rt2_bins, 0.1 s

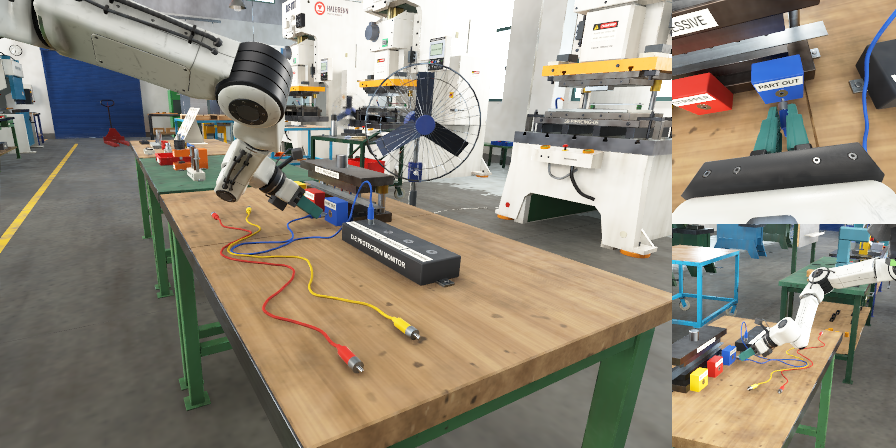R 937 5 38, 75 -24 -61, -30 -95 0, 13. Base. Camera 248 -726 295, 70 66 -28, 69 -72 1

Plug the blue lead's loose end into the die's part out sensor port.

0 131 127 128 128 128 128 254 128 128 128
